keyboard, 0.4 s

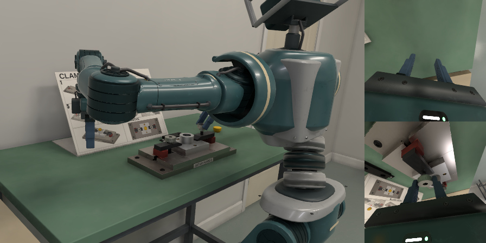R 96 320 1166, -49 83 -25, 45 0 -89, 35. L -230 299 856, 0 100 0, 30 0 -95, 50. Base. Camera 431, 2 26 97, 100 -7 0

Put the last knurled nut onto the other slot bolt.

R> f4 l1 x11
